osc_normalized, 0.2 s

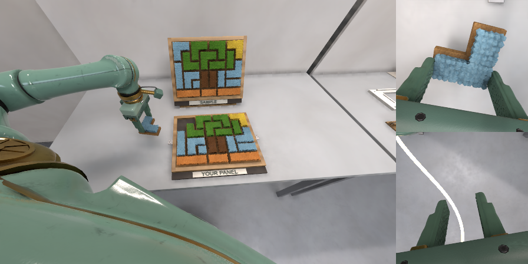R 247 -469 143, 0 0 -100, 96 -29 1, 36. L 366 369 78, -1 0 -100, -95 -31 1, 69. Base. Head 26 54. Camera 152 32 484, 52 25 -81, 43 -90 0

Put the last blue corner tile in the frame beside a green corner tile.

[0.000, 0.000, 0.000, 0.000, 0.000, 0.000, 0.35, 0.181, -0.169, -0.002, -0.002, 0.004, -0.527, -0.08, 0.000, 0.000, 0.000, 0.000, 0.000]
